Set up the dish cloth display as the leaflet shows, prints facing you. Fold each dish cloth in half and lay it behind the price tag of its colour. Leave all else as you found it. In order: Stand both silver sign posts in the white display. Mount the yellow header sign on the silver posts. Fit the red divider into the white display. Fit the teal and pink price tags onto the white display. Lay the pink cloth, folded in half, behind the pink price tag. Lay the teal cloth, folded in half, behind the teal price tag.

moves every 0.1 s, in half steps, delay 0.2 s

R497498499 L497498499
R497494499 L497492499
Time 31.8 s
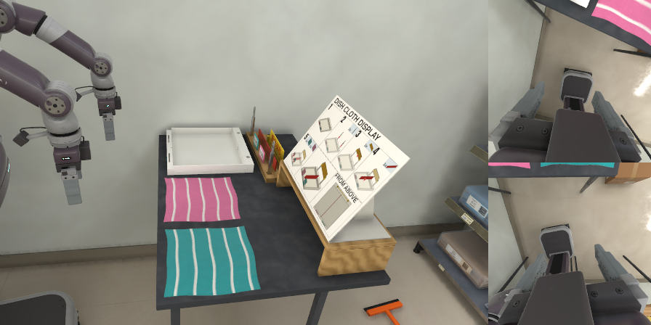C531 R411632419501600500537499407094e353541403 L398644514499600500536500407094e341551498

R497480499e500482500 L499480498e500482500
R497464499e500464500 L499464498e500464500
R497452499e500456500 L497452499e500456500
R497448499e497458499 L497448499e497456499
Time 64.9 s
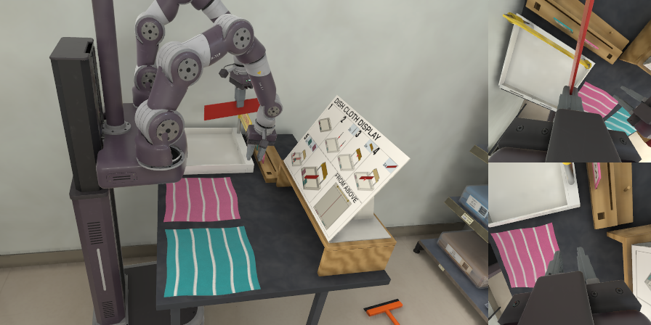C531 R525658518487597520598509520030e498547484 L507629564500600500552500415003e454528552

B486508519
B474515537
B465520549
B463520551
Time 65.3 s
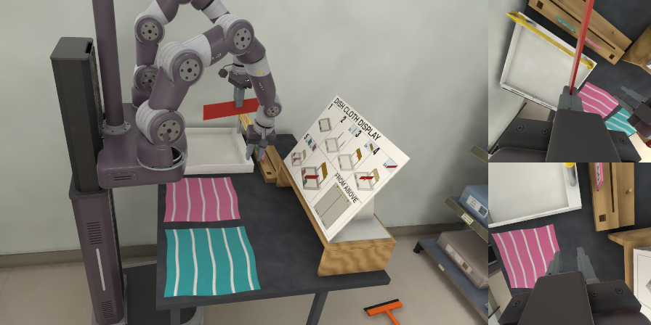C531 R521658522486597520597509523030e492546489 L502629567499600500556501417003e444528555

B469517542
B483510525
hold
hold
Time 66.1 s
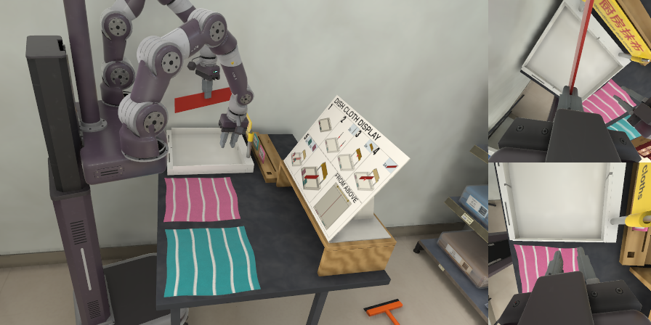C531 R500658539484597518593509537030e478547500 L475629581500600500567500426003e423529559

hold
L503498498
hold
hold
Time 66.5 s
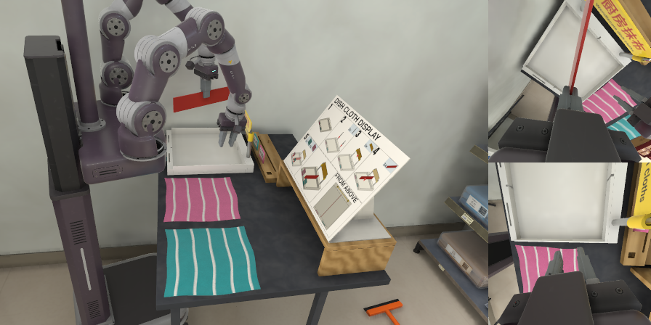C531 R499658539484597517593509537030e478547500 L473629581500600500567500426003e423529559

L489522493500514500500
L483546487500530500500
L482554486500536500500
L483552487500534500500
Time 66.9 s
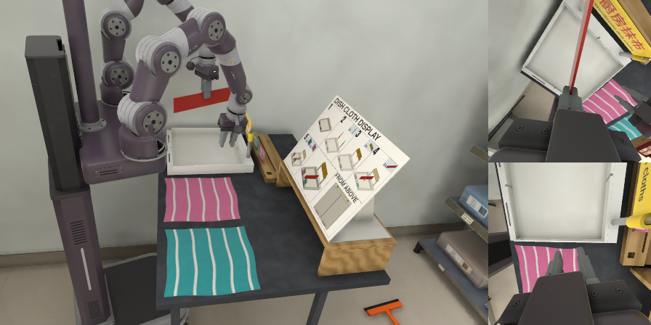C531 R499658539484597518593509537030e478546500 L472633580500600500561500421003e425530560

L480554487502534499500
L479554485502534499500
L480554487500536500500
L483548487500532500500
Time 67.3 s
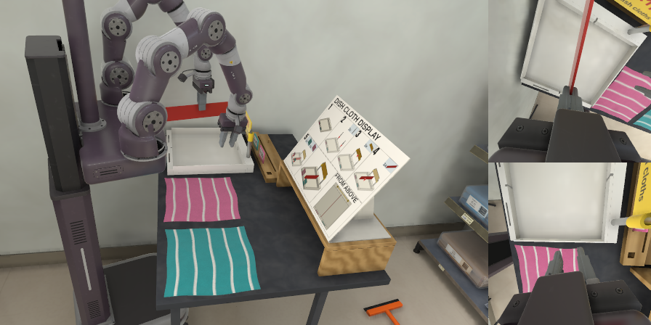C531 R499658539484597517593509537030e478547500 L469644578500600500541500409003e428532561

L490528492500518500500
L495508496500506500500
hold
hold
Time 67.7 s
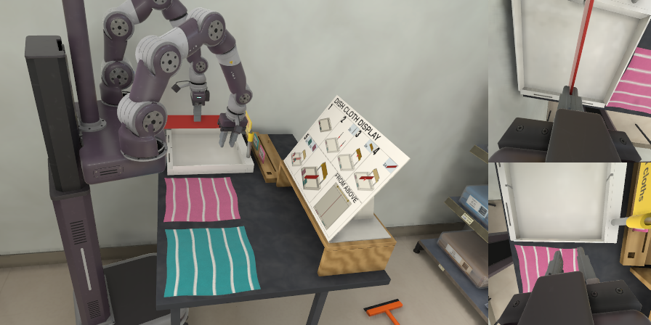C531 R499658539484597517593509537030e478546500 L465654575500600500520500402003e432536562

L521524503500500500500
L542550507
L543558508
L536552508
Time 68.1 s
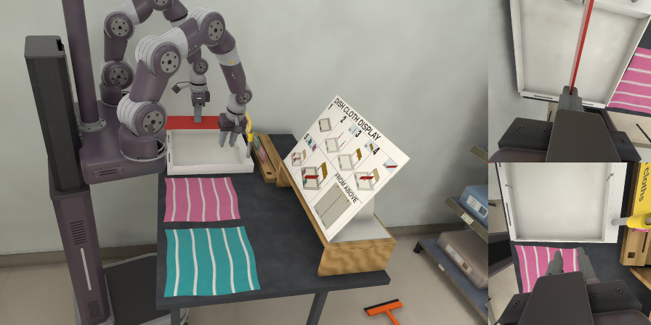C531 R499657539484597518593508537030e478546500 L467656576500600500520500402003e435538563

L521546503
L507538500
L500522500500500500500
hold
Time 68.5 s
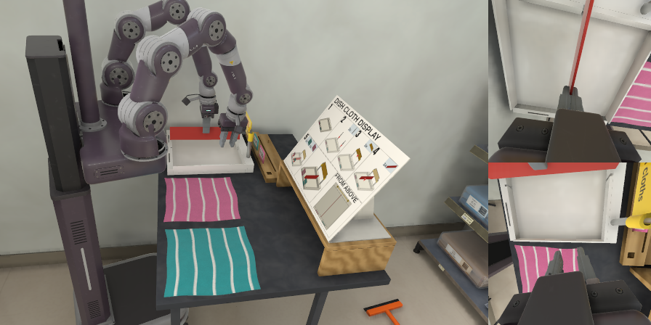C531 R499658539484597518593509537030e478546500 L475669577499600500520500402003e447549567

L499498498
hold
L499498498
L499502498
L499508498
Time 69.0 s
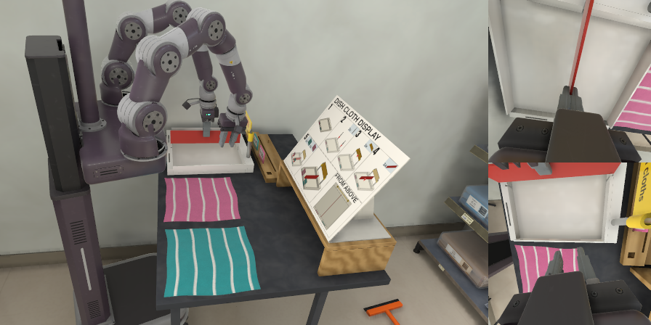C531 R499658539484597518593509537030e478546500 L475671577499600500520500402003e448550567

L499510498
L499508498
L499508498
L497510499
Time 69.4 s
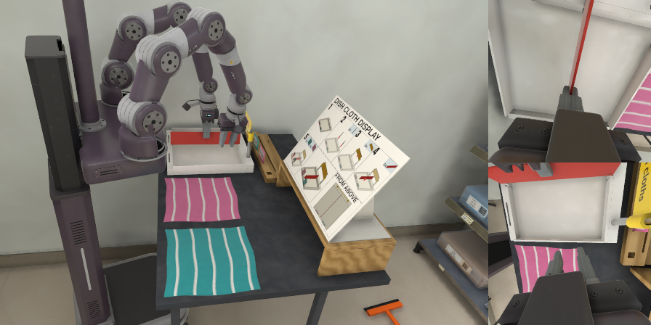C531 R499658539484597518593509537030e478546500 L475673577499600500520500402003e449551568

L497510499
L499508498
L499508498
L497510499
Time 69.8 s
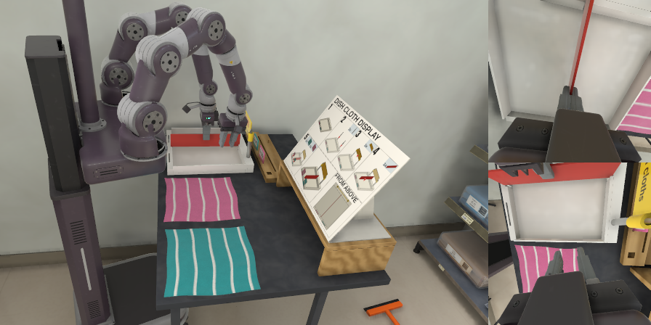C531 R499658539484597518593509537030e478546500 L475675577499600500520500402003e450553568

L497510499
L499508498
L499510498
L499508498
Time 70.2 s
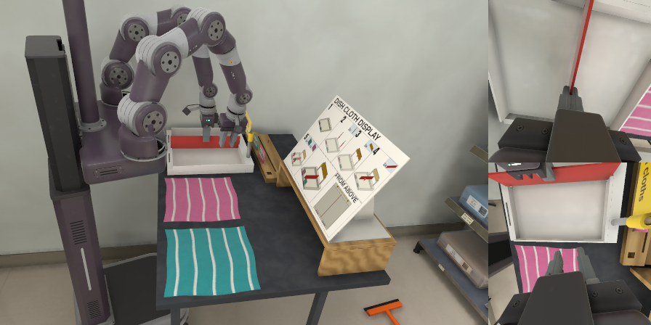C531 R499658539484597518593509537030e478546500 L475678577499600500520500402003e452556569

L499508498
L499508498
L499508498
L497508499
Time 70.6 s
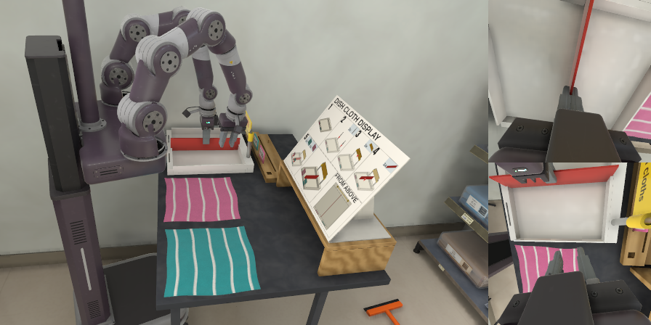C531 R499658539484597518593509537030e478546500 L475680577499600500520500402003e453557569

L497506499
L499498498500500500500
L497498499
hold
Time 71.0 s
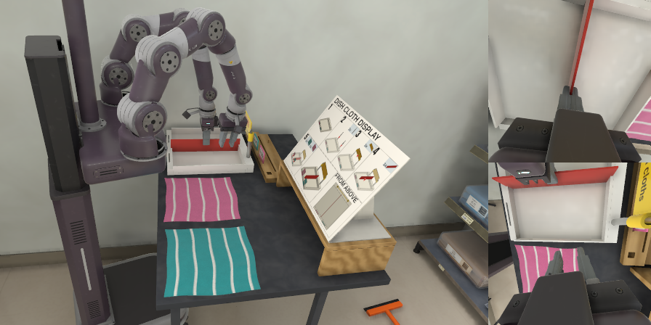C531 R499658539484597518593509537030e478546500 L475681577500600500520500402003e453558569

hold
hold
L499498498
L499498498500500500527
hold
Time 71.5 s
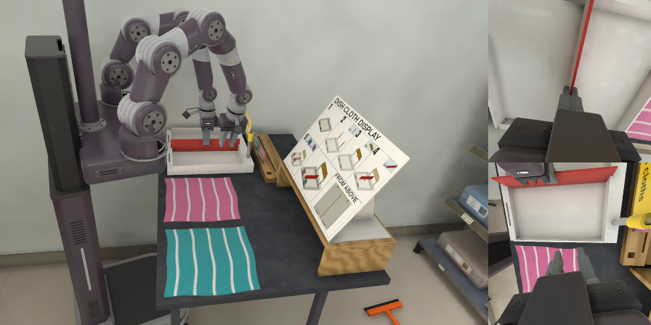C531 R499658539484597518593509537030e478546500 L475681577500600500520500402003e453558569

hold
hold
hold
R498498501 L497476499
R496498505 L496446500
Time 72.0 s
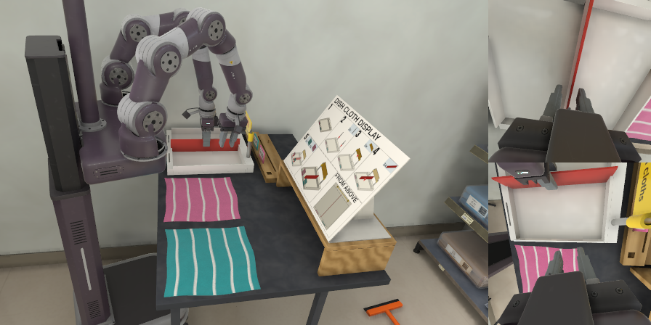C531 R499658539484597518593509537030e478546500 L475681577500600500520500402030e453558569

R494500506 L487440501499484503500
R496500505 L476458503498464504500
R496498505 L469474507498450504500
R495498508 L465482508496444505500
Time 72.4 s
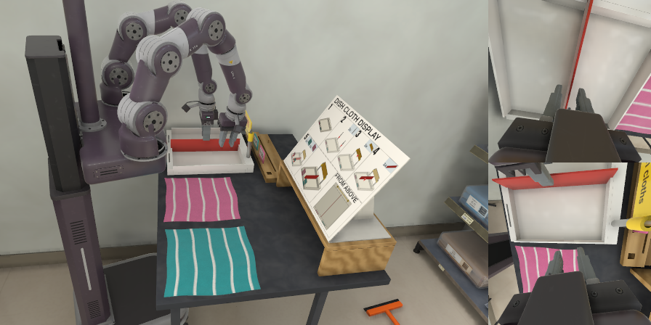C531 R499658540484597517593509537030e478547501 L474672578499600500524500403030e448551568

R495500508 L464484506496442505500
R496500505 L465484508496440505500
R496498505 L462486507496440505500
R496498505 L462486507496442505500
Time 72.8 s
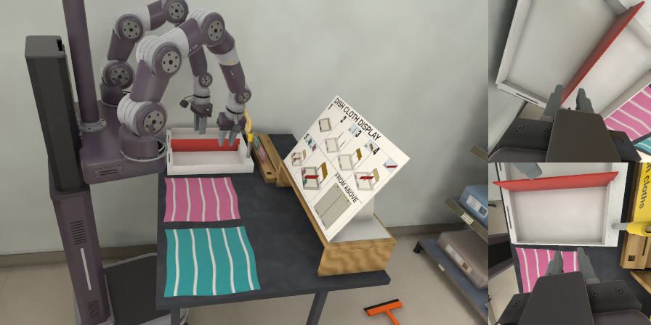C531 R498658542484597517593509537030e478547502 L467668579497600496561499421030e443547569

R496500505 L464486506498442504500
R496500505 L465486508499442506500
R496500505 L465486508497442507500
R494500506 L465484508496442505500
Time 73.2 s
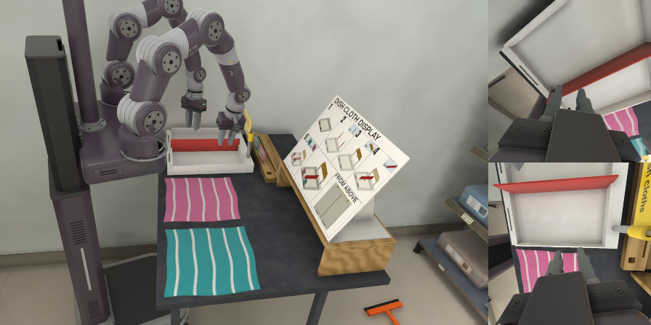C531 R497658543484597517593509537030e477547503 L458665581496600492592500461030e437543572

R494498506 L464486506496442505500
R496498505 L464486506496442505500
R496500505 L464486506498442504500
R497500507 L464486506498442504500
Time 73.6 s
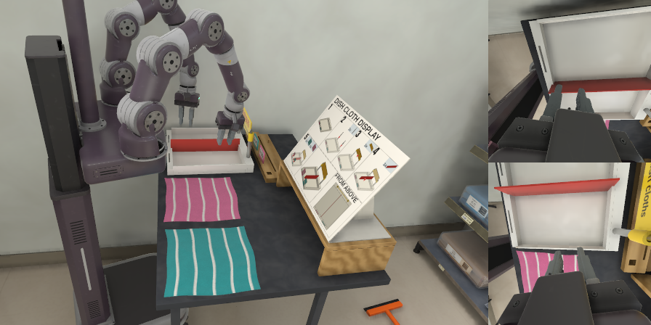C531 R496658545484597517593509537030e477548504 L451662583497599487600503504030e431540575

L474490504498460504500
hold
L499498498
hold
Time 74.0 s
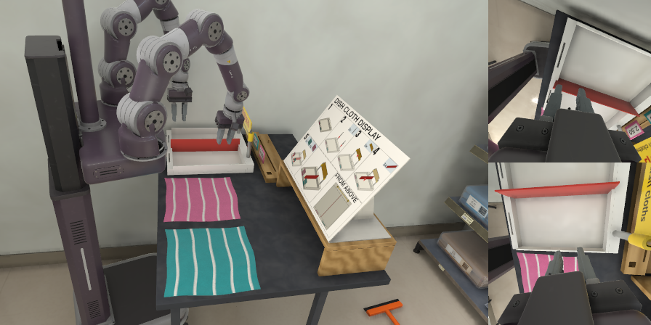C531 R496658546484597517593509537030e477548504 L445659585500599485592506538030e426538576

hold
B506501494
B519504480
B533506464
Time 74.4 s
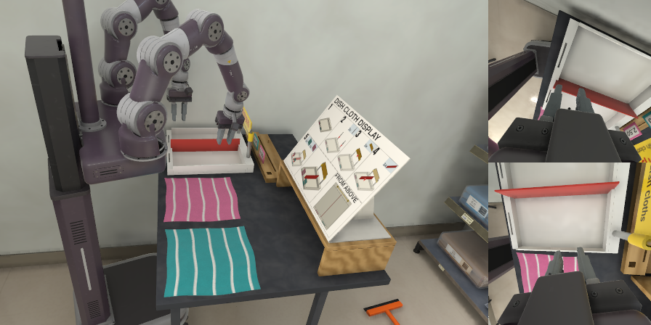C531 R496658546484597518593509537030e478548504 L445659585499599485592506538030e428538576

B544507453
B548507449
B543507454
B531505466
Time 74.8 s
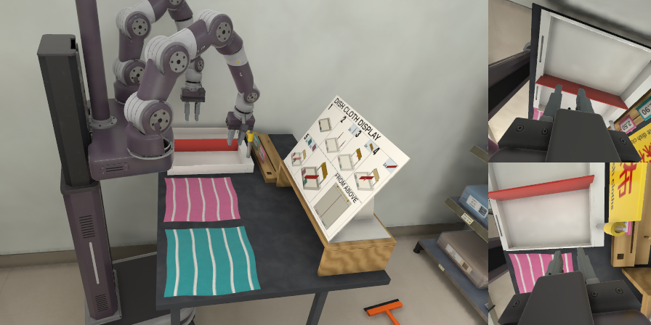C531 R510658545486597519596508528030e488548505 L463659588498599485596506529030e444538581

B515503483
hold
hold
hold
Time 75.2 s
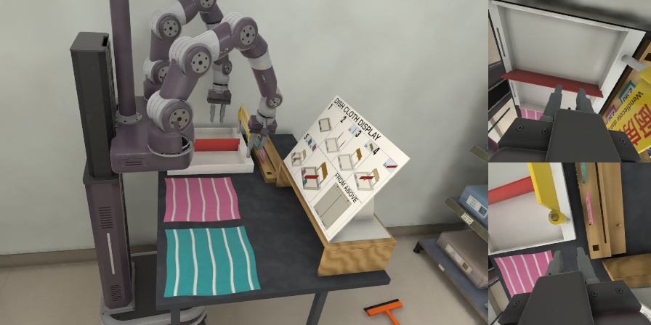C531 R527659542487597520598509518030e499548505 L485660591496599485598507519030e463538585

hold
hold
hold
hold
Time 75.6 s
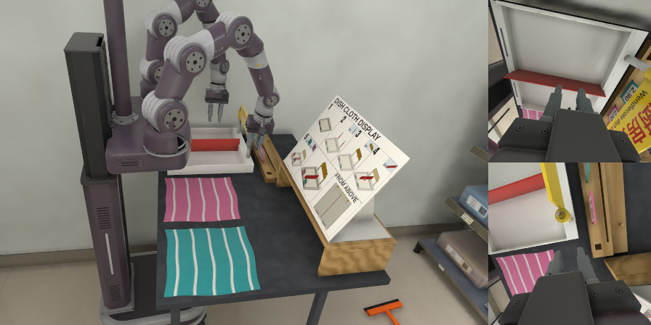C531 R526659542488597520598509518030e499548505 L483659590496599485598507519030e463538585

hold
hold
R535500525
R566500556501498497500
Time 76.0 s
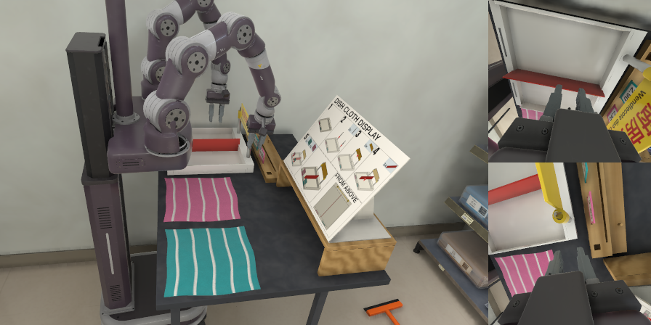C531 R526658542488597520598509518030e499548505 L483659590496599486598506519030e463538585

R559504579
R537504593502500496500
R518504600502500496500
R504504604502498496500
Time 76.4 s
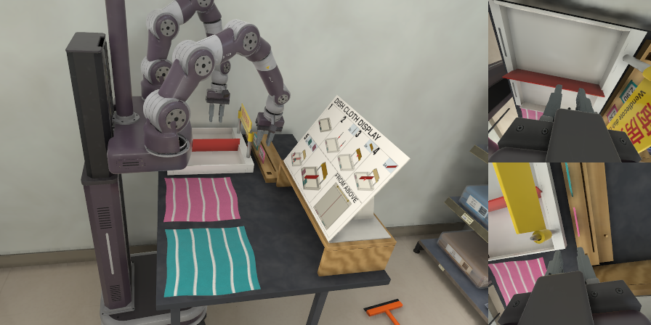C531 R536659552488597520598508519030e504555511 L484659590496599486598506519030e463538585

R489508603502498496500
R481510602502500496500
R471510601502500496500
R468508591
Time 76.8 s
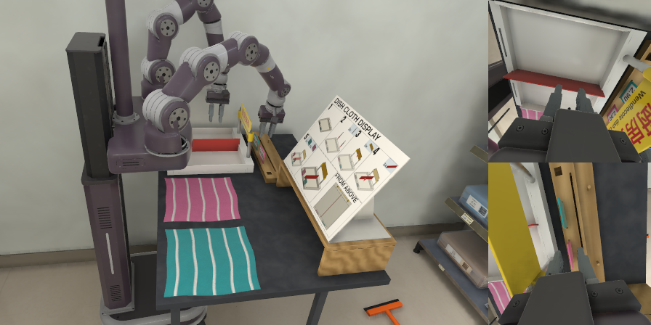C531 R538660575490597520598506520030e504565522 L483659590496599486598506519030e463538585

R477504557503500498500
hold
hold
hold
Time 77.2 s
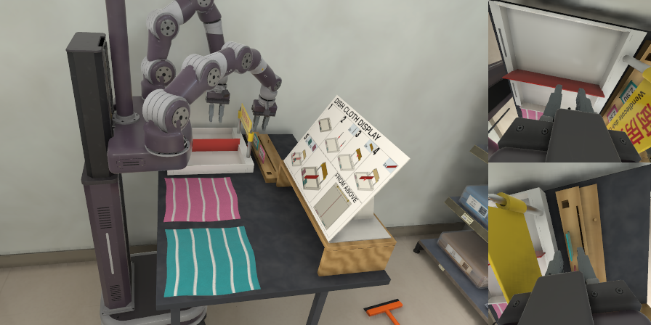C531 R532662593492598520598504520030e500574532 L483659590496599485598506519030e463538585

hold
hold
R496524498
R497548495
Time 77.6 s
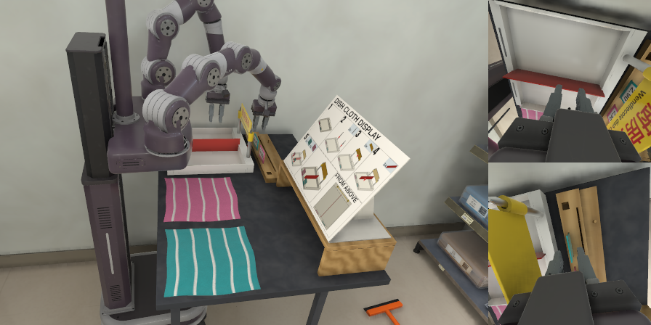C531 R533662593492597521598504520030e500574532 L483659590496599485598506519030e463538585

R497550495
R500542496
R498538497
R499534498
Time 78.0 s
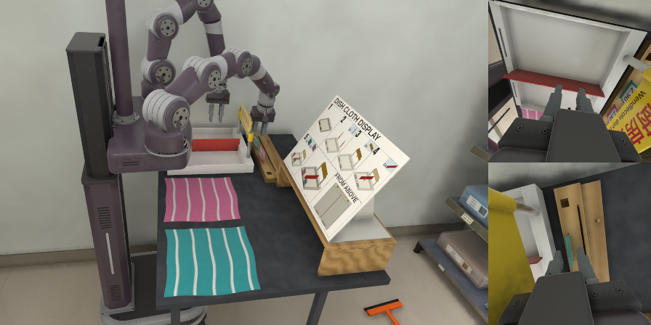C531 R532670593492597521598504520030e501579533 L483659590496599485598506519030e463538585

R498522497
hold
R499498498
hold
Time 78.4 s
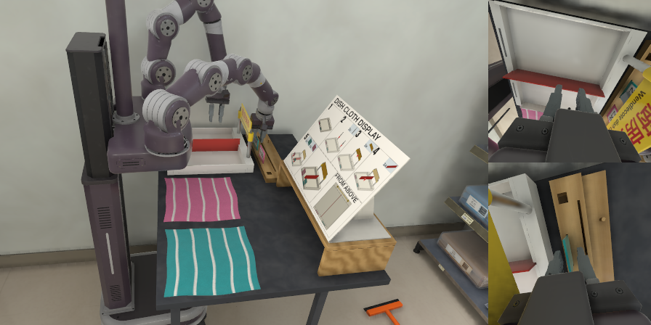C531 R532678593492597521598504520030e502584534 L483659590496599485598506519030e463538585

hold
hold
R499496498
hold
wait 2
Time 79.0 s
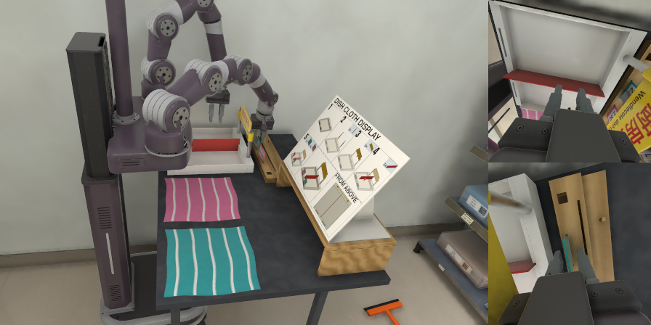C531 R532678593492597521598504520030e502584534 L483659590496599485598506519030e463538585

R501496497500500500470
hold
R498498497
hold
R499484498
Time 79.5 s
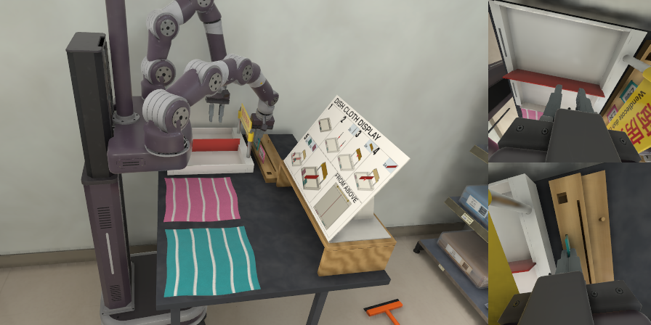C531 R532678593492597521598504520003e502584534 L483659590496599485598506519030e463538585

R499456498
R502438496
R504432491
R514436473
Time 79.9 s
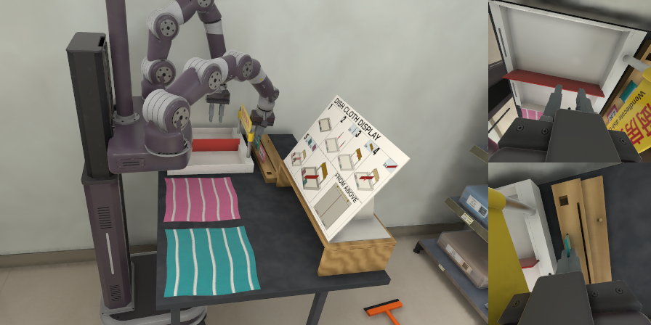C531 R532672593492597522598503520003e501581534 L483659590496599485598507519030e463538585

R534442445500502500500
R546450424
R547454414499502498500
R539460407499504498500 L513480499
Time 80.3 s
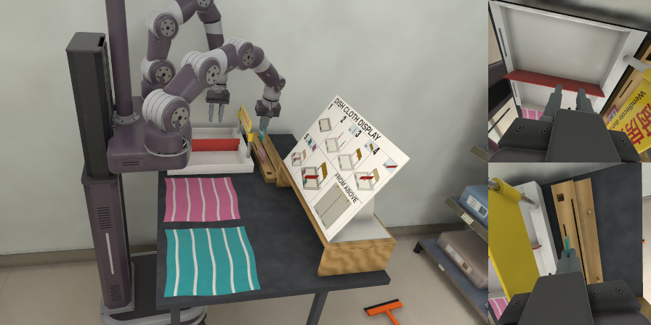C531 R538659585493597522598503519003e502570528 L483659590496599485598506519030e463538585

R520468400499504498500 L539448499
R499478397499504498500 L558428499
R477488396499504498500 L566424499
R456496403 L571428496
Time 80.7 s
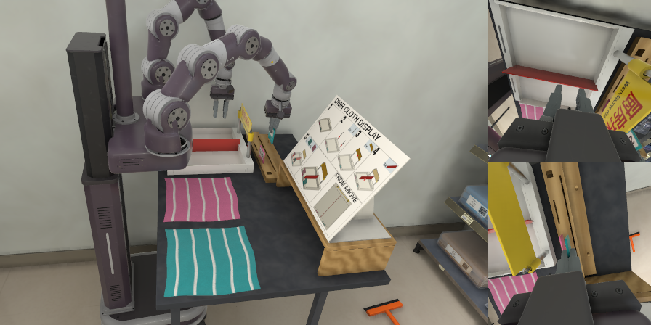C531 R544651565495597523599502517003e504558516 L489652590496599486598506519030e462535583

R435504416497504499500 L577436487
R418514438497504499500 L584450480
R405522465498504501500 L588466471499498498500
R398528488498504501500 L590486463
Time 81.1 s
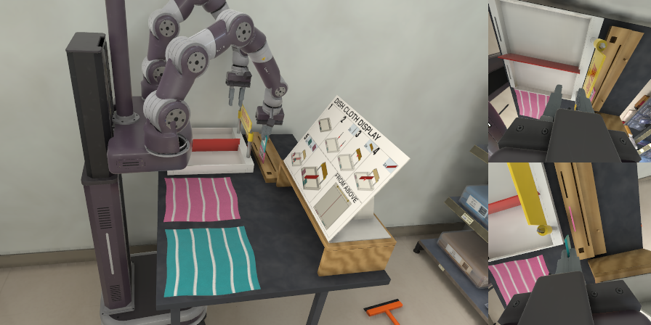C531 R533651546497597523599500513003e498546505 L506638589496599486598507519030e462532578

R396530504500504500500 L590506455
R419522506500502500500 L580528450
R459510502 L565552445
L547572447
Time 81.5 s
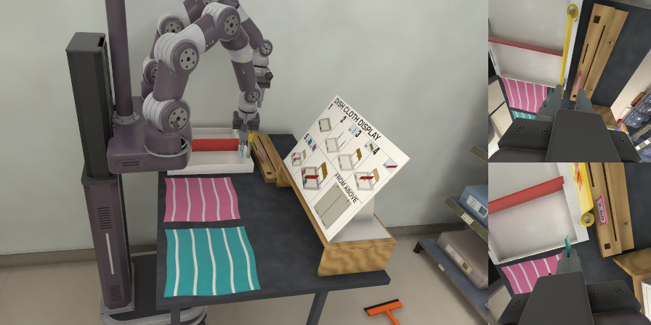C531 R511658544498597522599500510003e487543505 L527637579496599486598507520030e476538575

L531584452
L520590457
L513592457
L508572467
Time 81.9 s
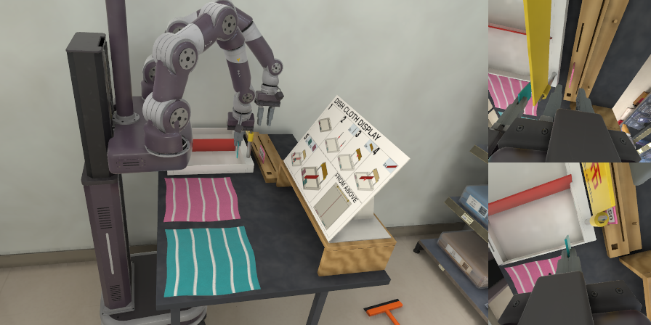C531 R510658544497597522599500511003e486543505 L534652570496599486598507519030e485546572

L502536485499498498500
hold
L497500499499500498500
hold
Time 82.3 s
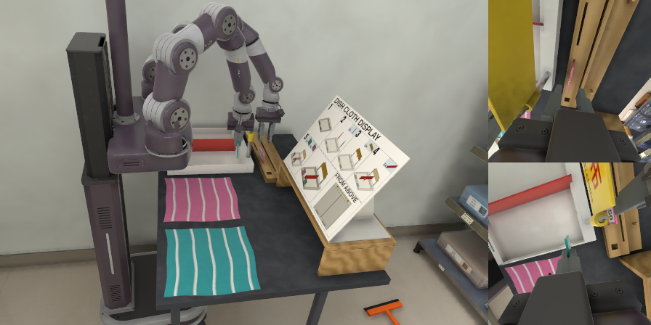C531 R510658544497597522599500511003e486543505 L536664565496599486598507520030e492555569

hold
hold
L499498498
R497500499
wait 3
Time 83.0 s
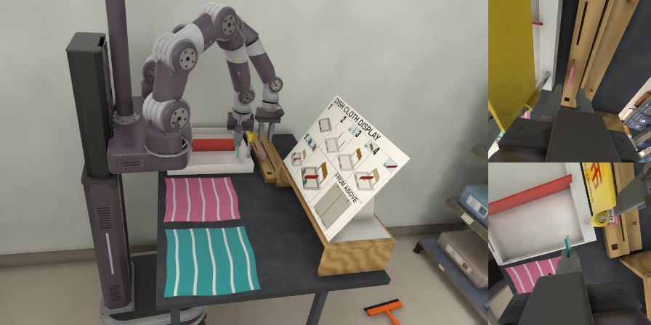C531 R509658545497597522599500511003e486543505 L536664565497599485598506520030e492555570

L497524499
L497546499
L498550501
L498542501
L499538498
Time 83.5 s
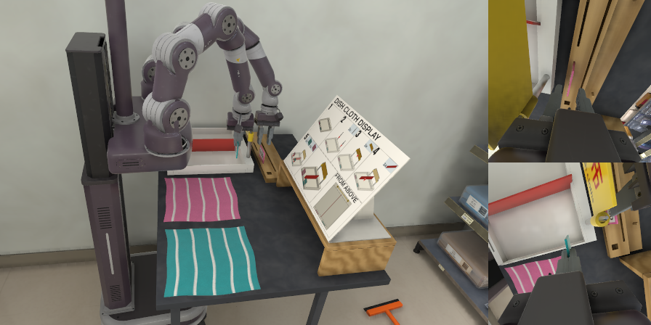C531 R509658545497597522599500511003e486543505 L536671565496599485598507520030e496560570

R497498499 L499536498
L497522499
hold
hold
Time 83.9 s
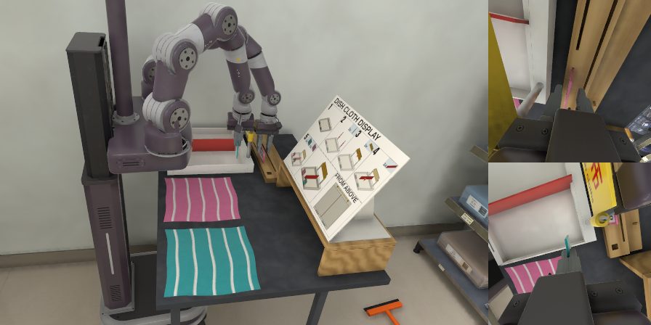C531 R509658545497597522599500511003e486543505 L536680565496599485598507520030e498566570

L499498498500500500470
hold
hold
hold
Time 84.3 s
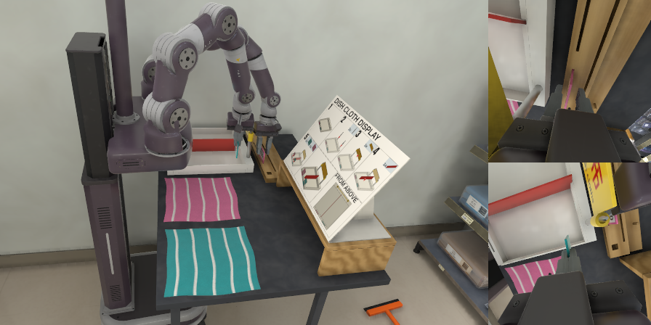C531 R509658545497597522599500511003e486543505 L536680565496599485598506520013e498566570

L497494499
R498500504 L497470499
R498500508 L497444499
R499500510 L496432500
